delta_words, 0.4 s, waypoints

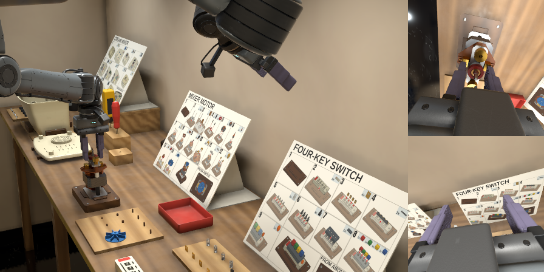R 153 244 1172, 66 65 37, 42 9 -90, 94. L -339 569 1577, 0 100 0, 89 1 46, 35. Base. Camera 720, 0 31 95, 100 0 0

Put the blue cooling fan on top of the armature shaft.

R right 0 L up 8 cw 1 close 3 B500499501
